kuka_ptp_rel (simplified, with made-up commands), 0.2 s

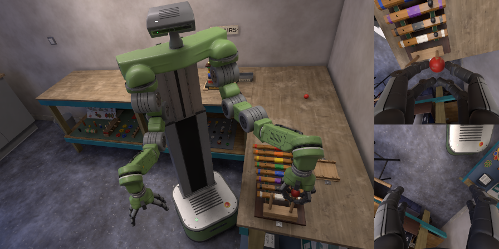R joints 28 -36 91 63 105 165 -14, 387 -361 102, 0 0 -100, 0 100 0, 126, tips 18 -74 147, 18 74 147, -18 74 147, -18 -74 147. L joints -4 36 55 24 115 153 -24, 639 154 186, -1 0 -100, 81 59 -1, 26, tips 19 22 147, 18 -20 146, -18 -8 142, -18 8 143. Torso joints 697. Base. Camera 963 -277 955, -75 21 -62, 38 91 -15

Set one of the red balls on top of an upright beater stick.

R: PTP_REL {A1 -0.01, A2 0.09, A3 -0.21, A4 0.10, A5 0.06, A6 -0.07, A7 0.08}
L: PTP_REL {A1 -0.02, A2 -0.41, A3 -0.10, A4 -0.36, A5 1.90, A6 -2.24, A7 1.93}
L: GRIP(11.5)
